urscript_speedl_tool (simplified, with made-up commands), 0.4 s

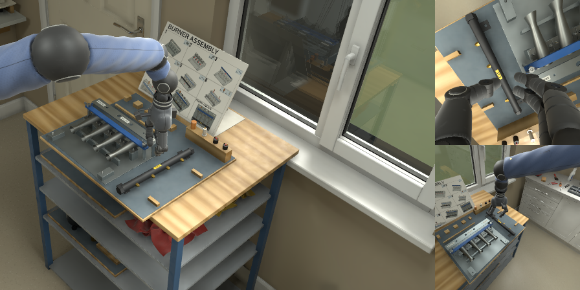R -72 1114 1364, -6 100 6, -32 -7 94, 24, tips 0 -24 174, 15 22 176, -15 22 176. Base. Camera 2131, 7 62 78, 99 -12 0

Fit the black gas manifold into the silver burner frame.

speedl(in_tool([-0.011, -0.025, -0.005, -0.03, 0.01, -0.64]), a=5)
rq_move(192)
set_thumb([0.000, -0.015, 0.004])
set_index([0.000, 0.013, 0.004])
set_middle([0.000, 0.013, 0.004])
set_base([0.000, 0.000, 0.000])
